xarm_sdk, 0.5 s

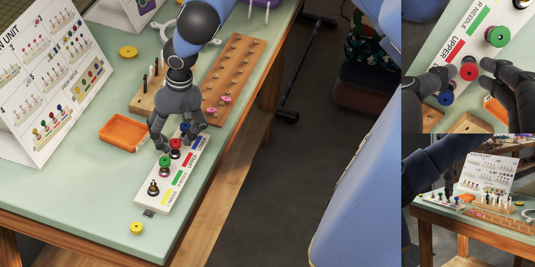R 566 108 933, 0 0 -100, 67 74 0, 31, tips 0 -28 177, 15 26 179, -15 26 179. Base. Camera -86 1071 2071, 37 -62 -69, -82 -56 6
arm.set_servo_cartesian([565.7, 108.4, 932.6, 179.8, 0.1, 138.0])
arm.set_gripper_position(175)
arm.move_thumb(0.0, -27.6, 177.0)
arm.move_index(15.2, 26.5, 178.7)
arm.move_middle(-15.2, 26.2, 178.5)
base.move(0.0, 0.0, 0.0)

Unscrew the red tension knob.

arm.set_servo_cartesian([566.1, 107.8, 931.4, 179.9, 0.0, 138.6])
arm.set_gripper_position(25)
arm.move_thumb(0.0, -22.5, 176.1)
arm.move_index(15.2, 13.9, 177.7)
arm.move_middle(-15.2, 14.8, 177.6)
base.move(0.1, -0.1, 0.0)
